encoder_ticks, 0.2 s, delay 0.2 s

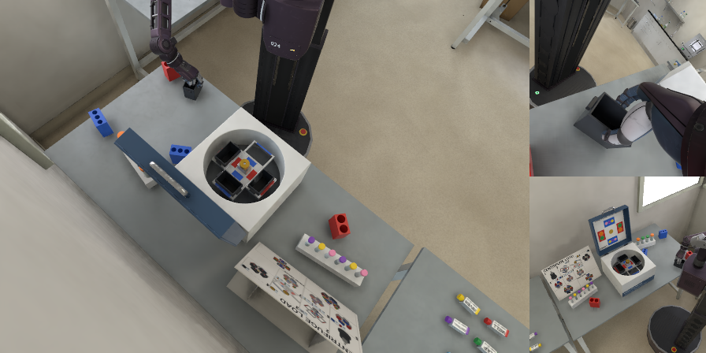R joints 88 103 -124 116 117 -55 -99, 221 -335 809, 0 -1 -100, -2 100 -1, 44, tips 13 11 105, 20 68 105, 5 68 105, -8 34 52, -17 34 47. Torso joints 639. Base. Camera 997 127 1932, -39 -4 -92, -31 95 10
3045,3221,636,3366,3379,1426,922,44,13,11,105,20,68,105,5,68,105,-8,34,52,-17,34,47,639,0,0,2048

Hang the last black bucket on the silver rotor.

3047,3249,684,3393,3372,1381,953,29,15,39,98,19,53,103,5,54,101,-8,34,50,-18,33,45,639,0,0,2048
